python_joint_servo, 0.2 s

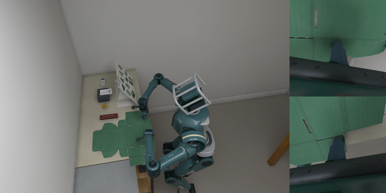R joints 87 55 -93 120 -94 87 57, 388 -210 15, 0 -1 -100, 14 -99 1, 0. L joints 92 35 -102 124 -98 58 97, 355 19 16, 7 -38 -92, 12 -91 39, 0. Torso joints 299. Base. Camera 314 993 1464, 3 -71 -70, -100 -1 -4
right.servo_j([1.515, 0.955, -1.617, 2.087, -1.647, 1.517, 0.997])
right.gripper.move(0.000)
left.servo_j([1.602, 0.619, -1.773, 2.156, -1.716, 1.011, 1.699])
left.gripper.move(0.000)
torso.move(0.299)
base.move(0.000, 0.000, 0.000)

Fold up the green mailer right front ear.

right.servo_j([1.497, 0.875, -1.616, 2.066, -1.652, 1.507, 1.109])
left.servo_j([1.589, 0.699, -1.780, 2.122, -1.647, 1.007, 1.510])
torso.move(0.298)
